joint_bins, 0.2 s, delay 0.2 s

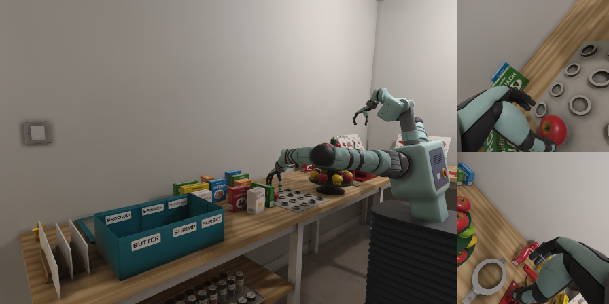R joints 127 94 -60 105 143 -124 87, 455 -299 413, 0 0 -100, 100 0 0, 51, tips 12 7 104, 18 71 105, 4 71 105. L joints 83 88 -73 100 92 -54 48, 598 357 86, 0 0 -100, -99 12 0, 62, tips 13 -2 105, 18 -77 105, 4 -77 105. Torso joints 155. Base. Camera -306 1463 479, 75 -64 -15, -65 -76 1

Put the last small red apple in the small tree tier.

128 128 128 128 128 128 128 163 128 128 128 128 128 128 128 128 128 119 124 127 126 116 138 131 189 128 126 128 128 131 128 128 131 128 128 128 128 128
